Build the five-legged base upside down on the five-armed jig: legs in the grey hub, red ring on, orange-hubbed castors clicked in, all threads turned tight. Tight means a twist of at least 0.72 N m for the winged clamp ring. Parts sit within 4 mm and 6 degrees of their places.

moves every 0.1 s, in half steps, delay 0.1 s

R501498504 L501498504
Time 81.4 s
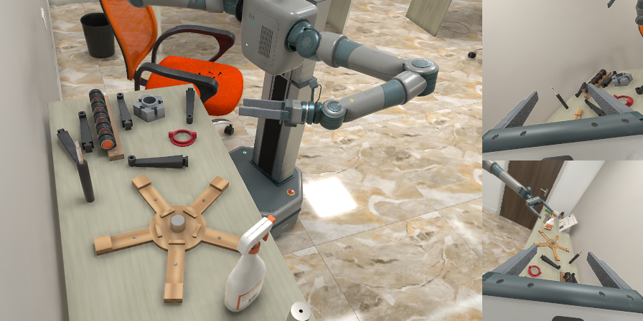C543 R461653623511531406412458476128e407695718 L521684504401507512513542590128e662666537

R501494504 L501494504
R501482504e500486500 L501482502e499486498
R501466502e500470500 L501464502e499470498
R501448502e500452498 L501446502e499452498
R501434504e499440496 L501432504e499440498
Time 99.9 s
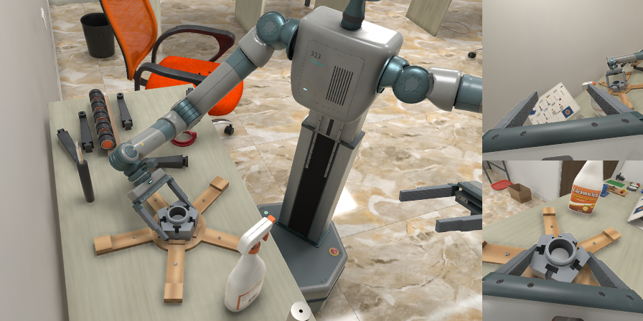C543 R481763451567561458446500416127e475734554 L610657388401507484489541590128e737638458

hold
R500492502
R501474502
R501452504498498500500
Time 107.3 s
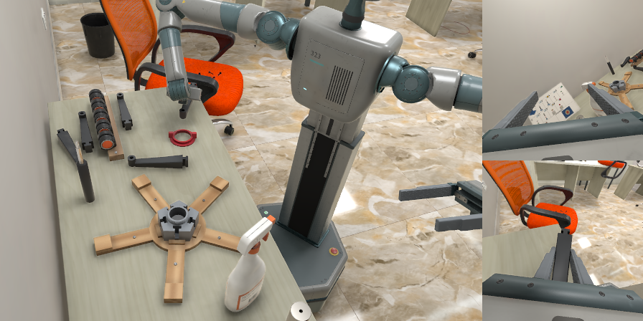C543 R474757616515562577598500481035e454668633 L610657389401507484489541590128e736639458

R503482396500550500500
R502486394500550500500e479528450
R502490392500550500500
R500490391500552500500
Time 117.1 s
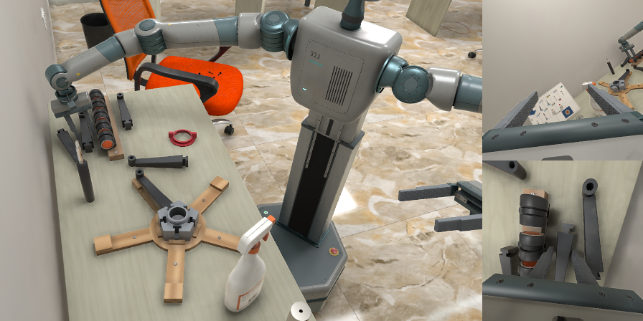C543 R382768552516598507408518464047e442678589 L610657389401507484489541590128e737639458

R502514500
hold
hold
R501498502500500500460
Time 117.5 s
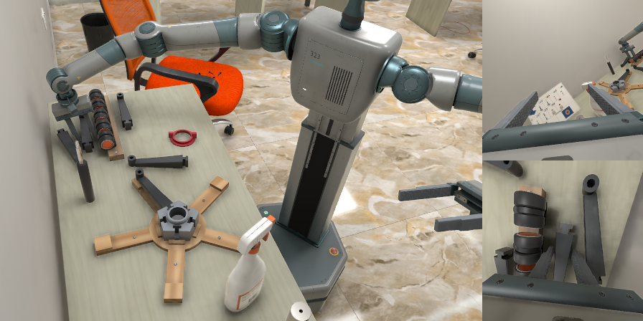C543 R382771552516598507408518464047e443680587 L610657389401507484489541590128e737639458

R501498502500500500460
R501498502500500500460
R502498500500500500490
R502494500500500500490
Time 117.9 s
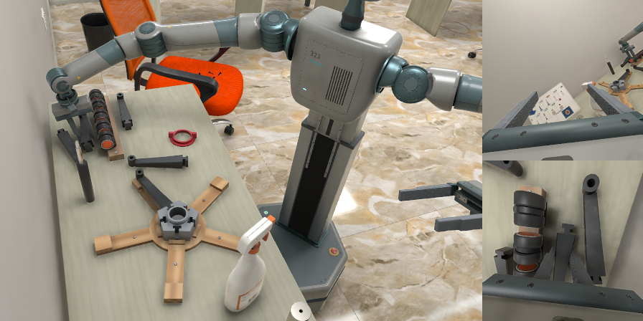C543 R382771552516598507408518464035e443680587 L610657389401507484489541590128e737639458

R502476500500500500490
R504452499500502500500
R508418494500510500500
R516390483500522500500
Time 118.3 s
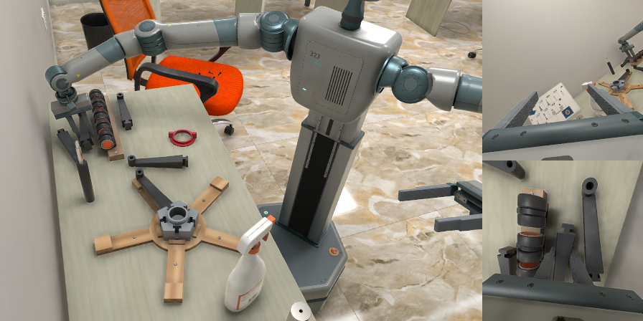C543 R382766551516598507408518465035e442677589 L610657389401507484489541590128e737639458

R527380461500534500500
R542386442500544500500
R556412418500548500500
R570440401500550500500
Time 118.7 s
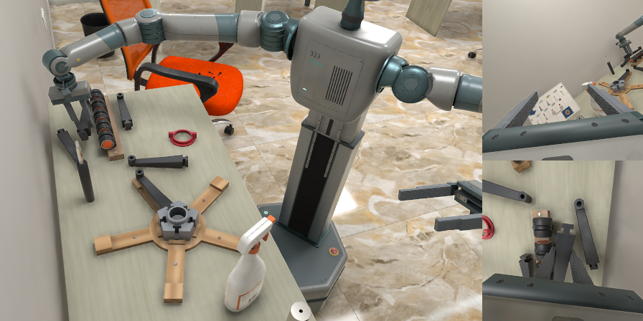C543 R386750545517599504403517482035e442671594 L610657389401507484489542590128e737639458

R580468391500552498500
R589486391499552498500
R598496395499552498500
R606500403498552500500
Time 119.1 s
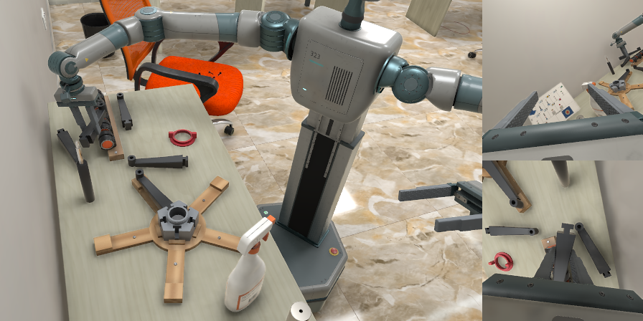C543 R400745526517599499402517513035e442670594 L610657388401507484489541590128e737639458

R613498409498552500500
R616498414498552500500e499498496
R619500419499552498500
R622502424500552498500
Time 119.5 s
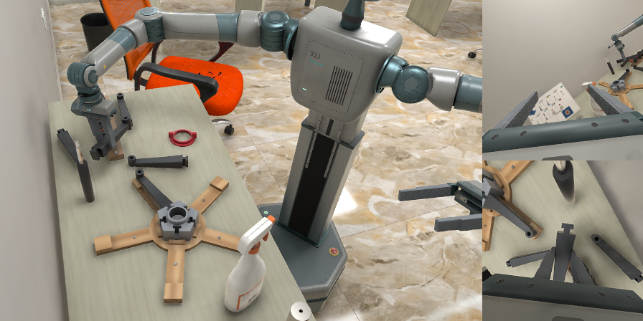C543 R418745512515599493410517539035e442670594 L610657389401507484489541590128e737639458

R623502428500552498500
R625500430500552500500
R626500433498554500500
R626500433498554500500
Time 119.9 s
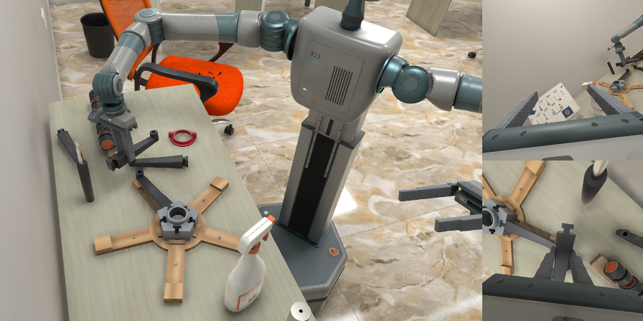C543 R437745500513599490424516563035e441671591 L610657389401507484489541590128e737639458

R626500433499552498500
R624500432499552498500
R623500430500552498500e500514428
R621500427500552500500e501510414
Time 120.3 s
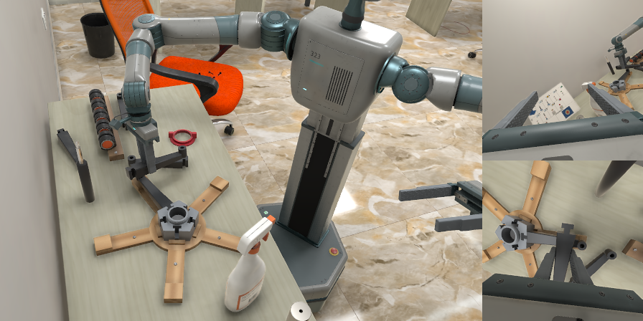C543 R456746489509599486445517582035e441673583 L610657389401507484489541590128e737639458

R620500425500552500500
R618500425500552500500
R616500422500552500500
R613498417499552498500
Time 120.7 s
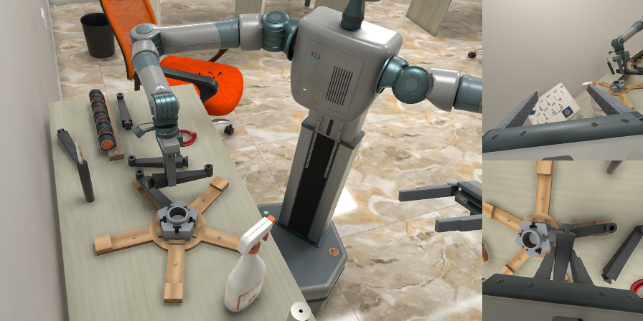C543 R475746477505599484470517594035e442676567 L610657388401507484489541590128e737639458

R609498412498552500500
R604498407498552500500
R600498404500552500500e549516359
R596500405500552500500e557514361
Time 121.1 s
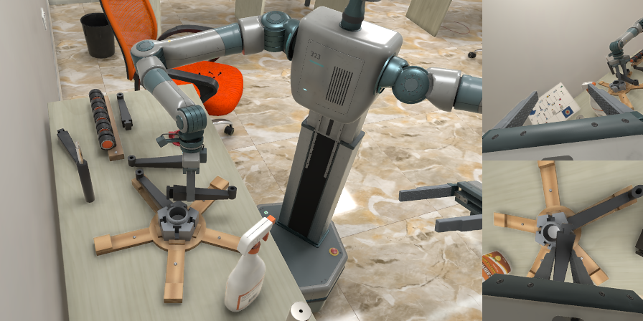C543 R492746462500599483498517599035e448680547 L610657388401507484489541590128e737639459

R586506413498546500500e557514378
R572512426498540500500
R551520450498528500500
R529524472498518500500
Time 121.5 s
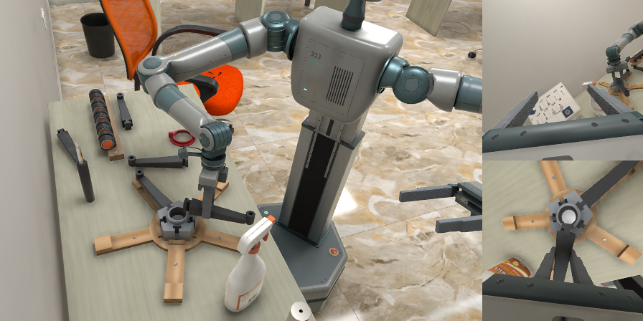C543 R504748449496599483521517596035e456682529 L610657388401507484489541590128e737638459

R510522490
R502512499
hold
R501498502500500500500
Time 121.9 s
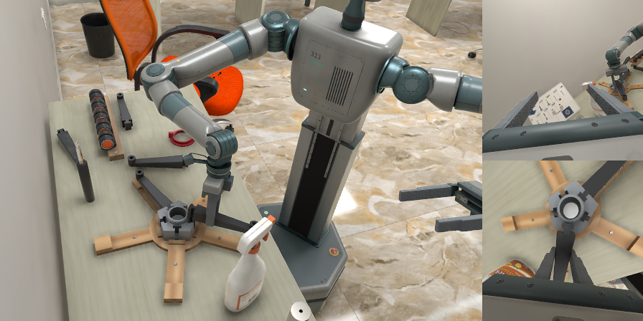C543 R505751447496598483524518595035e458684528 L610657389401507484489541590128e737638459

R501498502
hold
R500500502504500499500
R500502502511500496500
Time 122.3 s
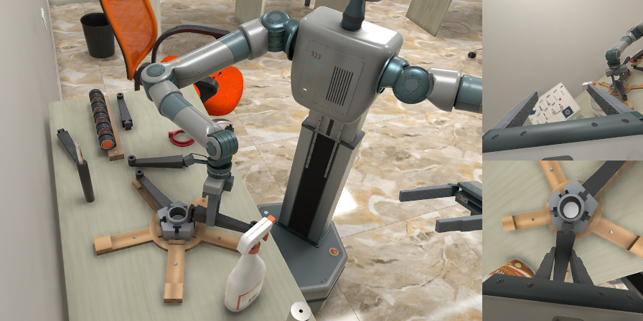C543 R506751447496599483524517596035e458684527 L610657388401507484489541590128e737638459

R500506502520500492500
R500512500527500490500
R500512500527502492500
hold
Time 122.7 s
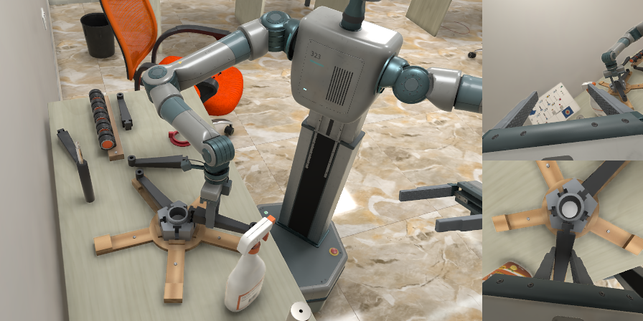C543 R506753447500600496525504597035e461684522 L610657388401507484489541590128e737638459

hold
R499500504502500499500
hold
hold
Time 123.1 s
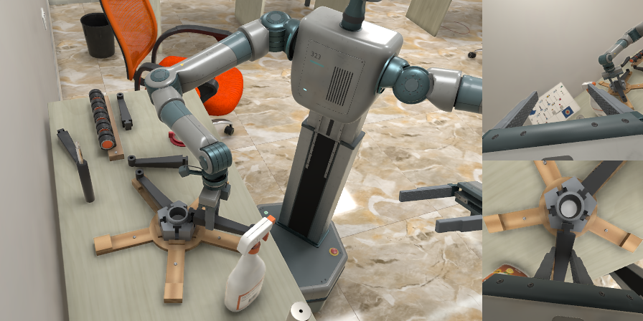C543 R506753447501600500525500597035e462684521 L610657388401507484489541590128e737638459

hold
hold
hold
R501506504
R501516506
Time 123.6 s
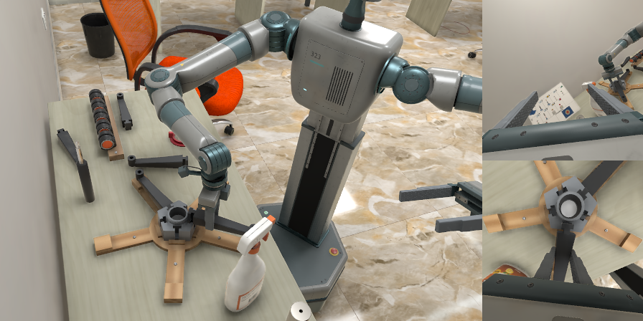C543 R506753447501600500525500597035e462684521 L610657388401507484489541590128e737638459

R499528506
R499534504
R500538502
R501540502
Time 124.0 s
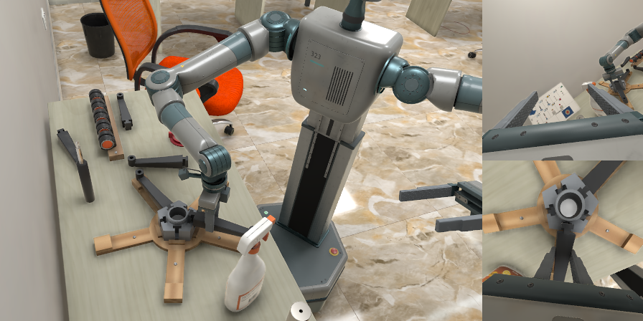C543 R506758447501600500525499597035e463687521 L610657388401507484489541590128e737638459

R501538502498498500500
R499534504
R500526502
R499520504
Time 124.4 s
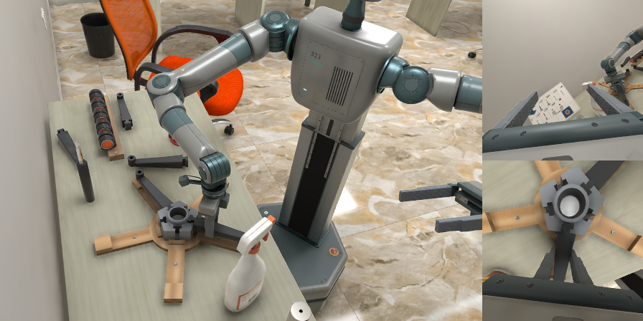C543 R506764447501600500525500597035e463690522 L610657388401507484489541590128e737638459

hold
hold
hold
hold
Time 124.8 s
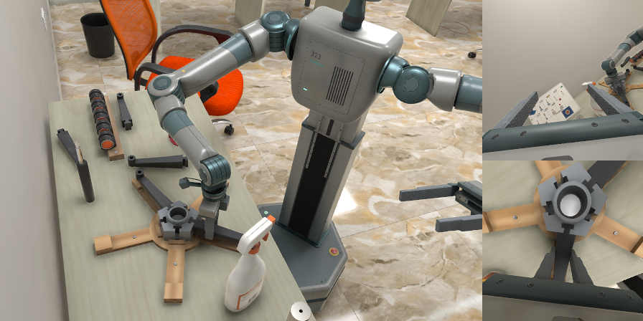C543 R506765447501600499524500597035e464691522 L610657389401507484489541590128e737638459

R500504502500502500522
R500502502
hold
R499490504
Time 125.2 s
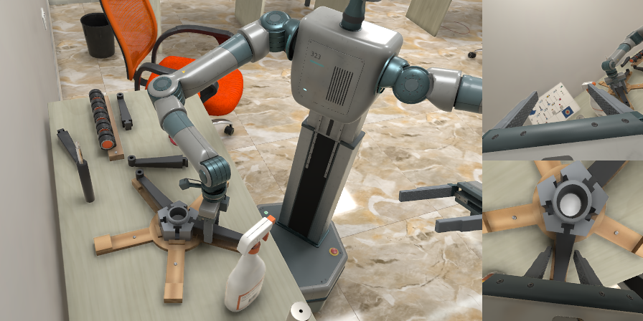C543 R506766447501600500525500597057e464691522 L610657388401507484489541590128e737639459

R499474504
R496454507500498500500
R485432529501494506500
R470424559503490515500
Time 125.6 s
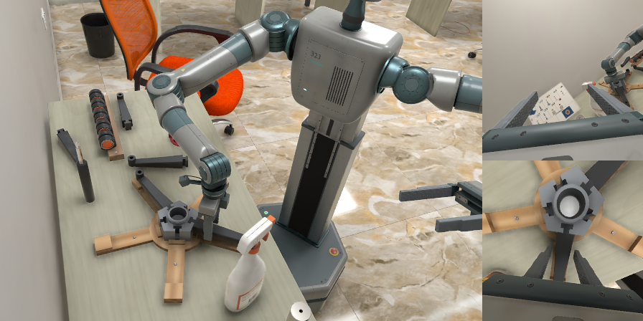C543 R505761448500600500524500597057e463688522 L610657388401507484489541590128e737638459

R450436593505488522500e457450545
R436460619506486526500e450456564
R428482633506484528500
R424496641506484528503
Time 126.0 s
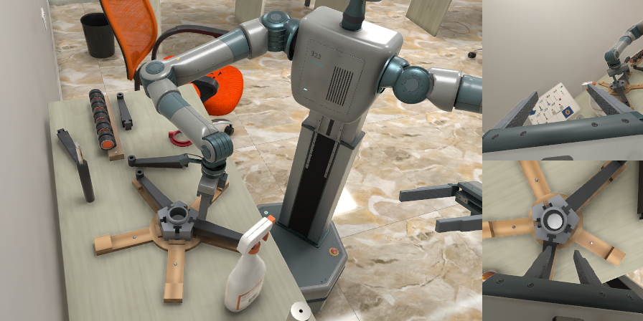C543 R497753464487599501517501599057e455681532 L610657388401507485489541590128e737638459

R423502640505484530500
R423502638505484530500
R423504638505484530500e461486598
R423502638505484530500e464486603
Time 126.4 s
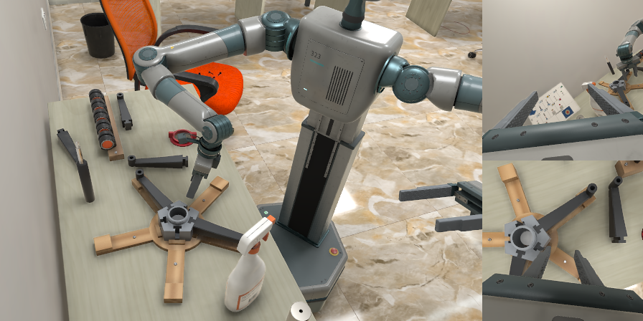C543 R486753482473596501509501600060e449679543 L610657388401507484489541590128e737638458

R421504638503484530500e469488610
R423504636502484529500e475494615
R424506634502486529500e478494622
R426506633502486529500e483496627
